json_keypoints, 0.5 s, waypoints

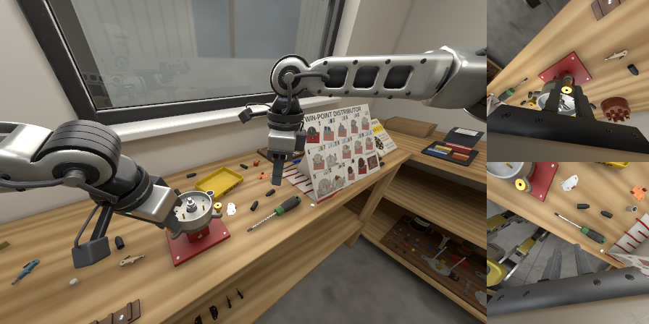R 400 -200 188, 0 0 -100, 85 -53 0, 25. L 388 52 127, 24 -20 -95, 57 82 -3, 24. Base. Head -18 31. Camera 126 -27 414, 82 -26 -51, -31 -95 0
{"right": {"points": [400.1, -199.5, 307.5, 380.8, -187.8, 187.6, 418.5, -211.6, 187.5]}, "left": {"points": [359.0, 76.2, 241.2, 400.2, 70.4, 126.5, 375.0, 33.8, 127.9]}, "base": [0.0, 0.0, 0.000], "head": [-0.311, 0.540]}

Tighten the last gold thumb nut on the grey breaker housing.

{"right": {"points": [400.1, -201.6, 306.9, 380.7, -188.6, 187.1, 418.4, -212.7, 186.7]}, "left": {"points": [357.5, 74.8, 241.1, 376.2, 69.3, 120.6, 396.7, 32.1, 133.7]}}
